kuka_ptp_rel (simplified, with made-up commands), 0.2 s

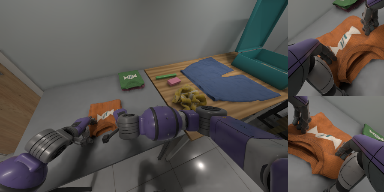R joints 76 22 -83 116 10 -82 77, 438 62 803, 8 10 -99, 96 24 11, 80, tips 15 0 125, 21 95 125, 4 95 125, -13 95 121. L joints 26 47 -21 132 19 -71 44, 423 198 802, 5 -8 -100, -100 3 -5, 80, tips 15 0 125, 21 -94 126, 4 -94 126, -12 -94 122. Torso joints 404. Base. Head -11 47. Camera 174 -16 1283, 67 -13 -73, -20 -98 0

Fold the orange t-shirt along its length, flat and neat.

R: PTP_REL {A1 0.01, A2 0.15, A3 0.06, A4 -0.08, A5 0.11, A6 0.24, A7 -0.05}
R: GRIP(79.9)
L: PTP_REL {A1 0.29, A2 -0.20, A3 -0.20, A4 -0.14, A5 -0.06, A6 -0.20, A7 -0.07}
L: GRIP(78.9)
L: SET_middle({middle_x 0.0, middle_y -0.3, middle_z -1.1})
SET_base({forward -8.8, left -1.3, turn_left -0.06})
